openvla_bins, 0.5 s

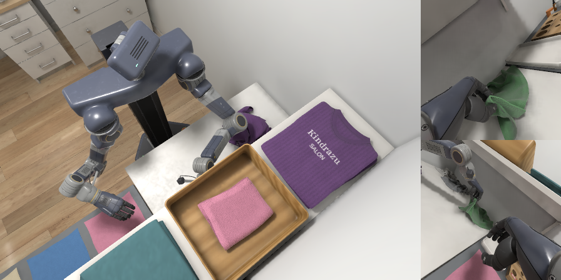R -348 282 1077, 32 48 82, 85 23 -47, 36, tips 15 21 124, 21 72 125, 4 72 125, -13 73 122, -28 74 109. L -11 318 1131, 6 59 80, -18 -79 59, 1, tips 17 -42 122, 20 -59 126, 4 -57 125, -13 -53 122, -28 -54 110. Base. Camera 1286, 0 -37 -93

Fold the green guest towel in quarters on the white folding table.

128 128 128 128 128 128 95 128 128 128 128 128 128 128 128 128 128 128 128 128 128 128 130 125 129 128 128 128 0 128 128 128 128 129 128 128 128 128 128 128 128 128 128 128 128 128 128
